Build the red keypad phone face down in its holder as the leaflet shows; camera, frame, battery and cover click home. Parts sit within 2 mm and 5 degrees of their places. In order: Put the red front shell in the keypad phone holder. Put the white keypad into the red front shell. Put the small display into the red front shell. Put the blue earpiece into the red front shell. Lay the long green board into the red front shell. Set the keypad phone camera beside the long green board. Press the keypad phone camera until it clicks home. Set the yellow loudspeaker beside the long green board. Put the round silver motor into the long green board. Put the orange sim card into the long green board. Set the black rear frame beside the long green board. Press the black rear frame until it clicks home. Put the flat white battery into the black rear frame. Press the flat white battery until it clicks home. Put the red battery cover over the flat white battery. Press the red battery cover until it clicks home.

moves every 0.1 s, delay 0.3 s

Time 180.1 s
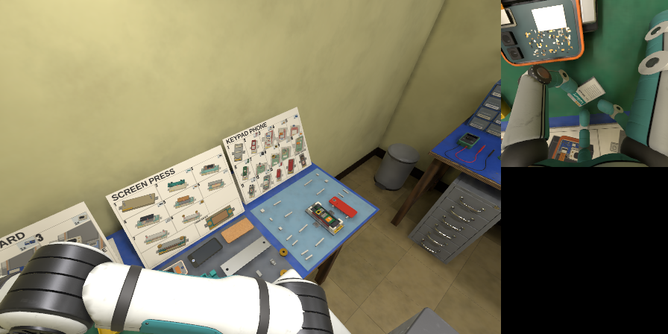C543 R362711286500600500408500539044t500470633i613464629m518524633r483524632l388463629e443585286

hold
hold
Rt500505500m498497500r502497500
Rt500506500m497496500r503496500
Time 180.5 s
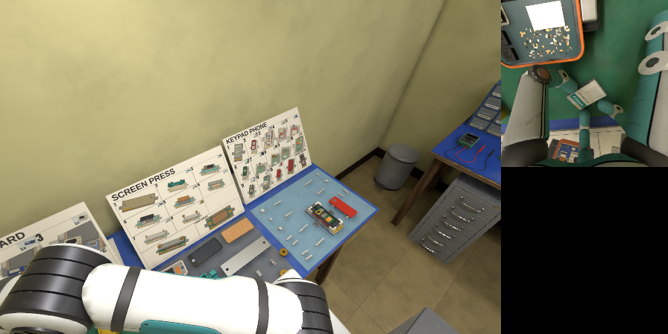C543 R362712286500600500408500539044t500470633i613464629m518524633r483524632l388463629e443586286

Rt500506500m497496500r503496500
Rt500505500m497495500r503496500
Rt500500499m499499499r500499499
Rt500502498i498500502m498497498r501498498l502501502
Rt500503497i495502505m498497497r501497498l506502505
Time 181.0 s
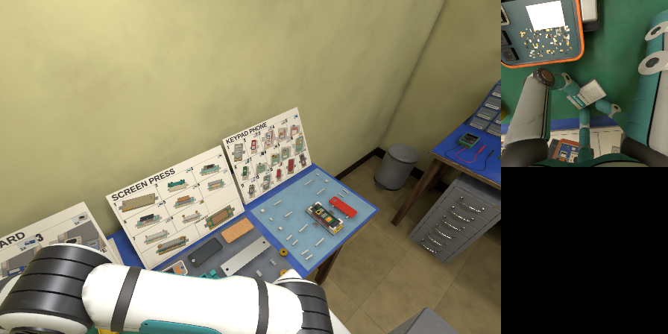C543 R362712286500600500408500539035t500475633i613464629m515521633r485521633l388463629e443586286

Ri494502505
R501498500t500504498i494502505l506502505
R501496500i494502505l506502505
R501492500i494502505l506502505
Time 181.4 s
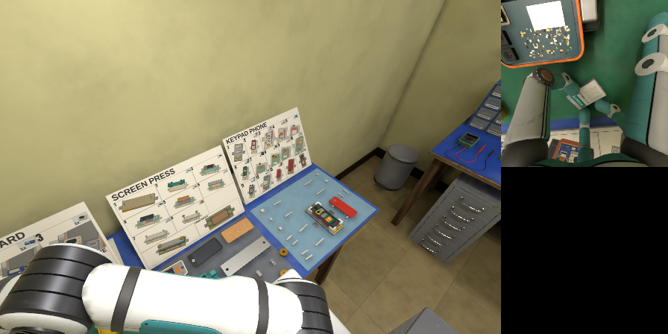C543 R362712286500600500408500539035t500475632i610464632m514521633r485521633l391464632e443586286

R502488499i494502504m499496498l506502504
R502485499l505502504
R501483500
R501483500i496501502l503501502
